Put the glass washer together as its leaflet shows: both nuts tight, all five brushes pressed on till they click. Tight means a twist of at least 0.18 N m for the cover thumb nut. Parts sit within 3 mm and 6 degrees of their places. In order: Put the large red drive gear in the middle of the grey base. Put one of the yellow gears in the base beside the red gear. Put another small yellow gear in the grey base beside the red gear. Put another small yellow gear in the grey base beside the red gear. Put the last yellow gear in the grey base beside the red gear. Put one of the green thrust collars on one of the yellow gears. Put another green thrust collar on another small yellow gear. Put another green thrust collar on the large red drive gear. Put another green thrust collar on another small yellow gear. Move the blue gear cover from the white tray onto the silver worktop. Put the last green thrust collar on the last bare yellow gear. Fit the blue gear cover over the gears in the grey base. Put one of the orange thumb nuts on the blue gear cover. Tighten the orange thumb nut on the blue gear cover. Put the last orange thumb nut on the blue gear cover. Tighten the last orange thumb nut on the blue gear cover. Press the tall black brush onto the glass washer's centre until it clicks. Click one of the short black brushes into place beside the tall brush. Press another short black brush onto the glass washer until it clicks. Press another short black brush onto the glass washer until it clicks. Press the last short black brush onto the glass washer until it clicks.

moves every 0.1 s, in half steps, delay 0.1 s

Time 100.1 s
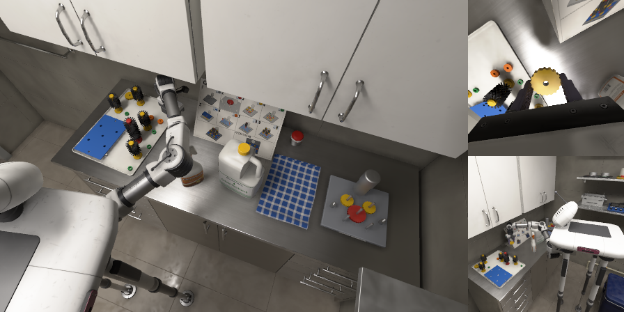C558 R437746447499600502583501444053e459691358

B505465482
B505461481
B505459479
B506457478
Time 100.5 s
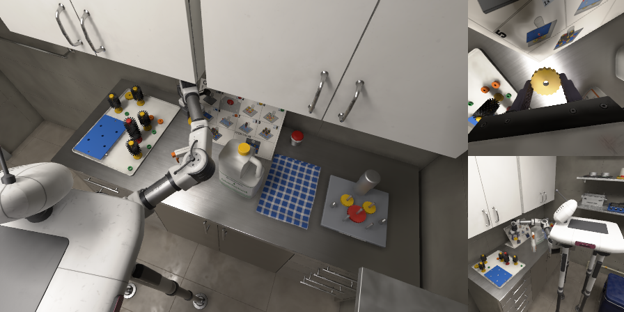C558 R462746444499600502580502440053e477691355

B506455477
B507454477
B506454477
B506455477
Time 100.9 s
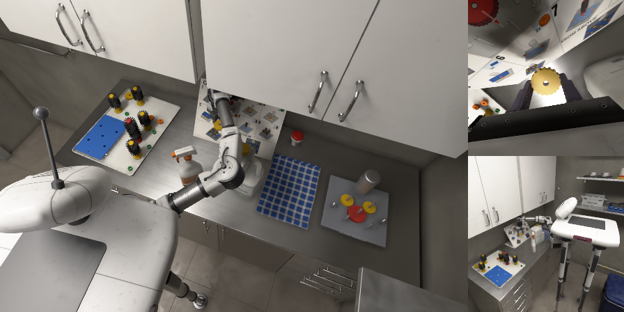C558 R493746439499600502576502435053e502691349

B506456478
B506458479
B506460481
B505464482
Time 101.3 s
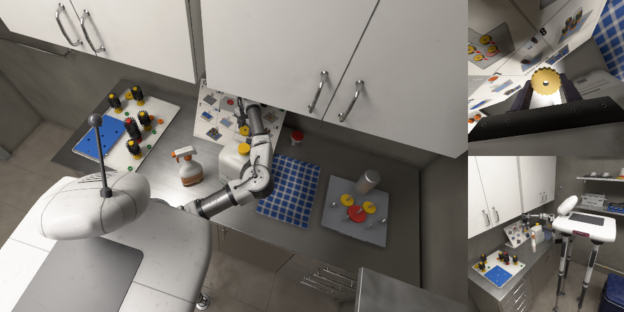C558 R522746432500600502572502431053e526691342

B504468484
B504473486
B503477489
B503483491
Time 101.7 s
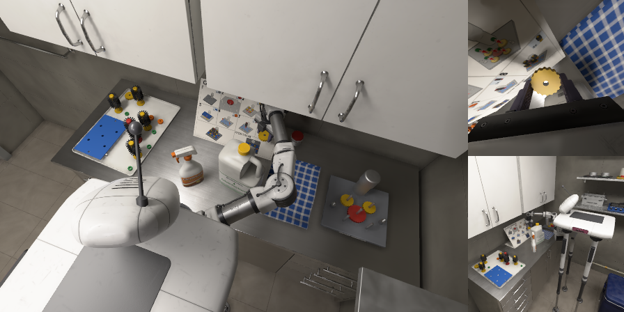C558 R542746426500600502569502428053e543691335

B502488494
B501494497
hold
hold
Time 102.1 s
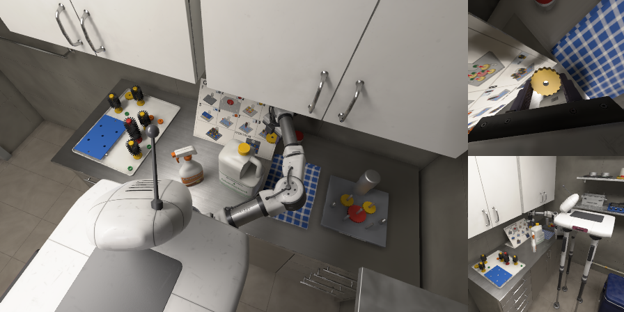C558 R549746424500600502568502427053e550691333

hold
hold
R503500497
R518502480
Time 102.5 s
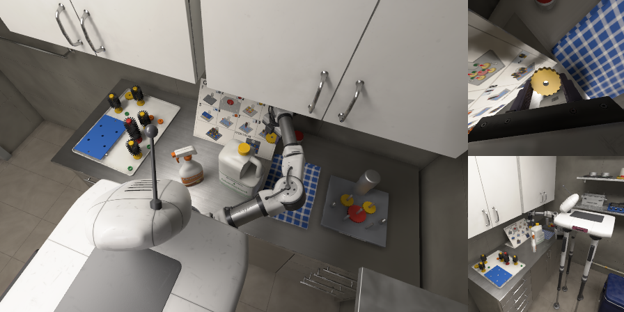C558 R549746424500600502568502427053e550691333

R536504460
R559508438
R571508424
R578510416498502499500
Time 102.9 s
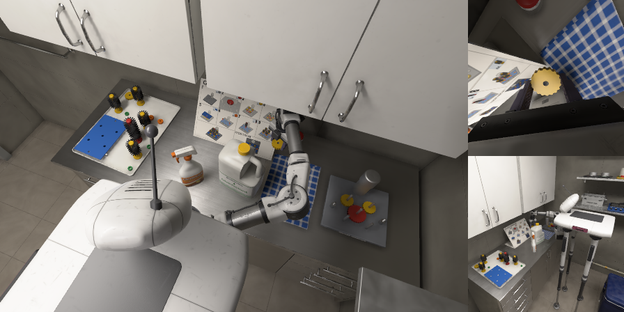C558 R557747415500600502568502427053e552691325

R578510416
R578510416
R579510416
R580510414
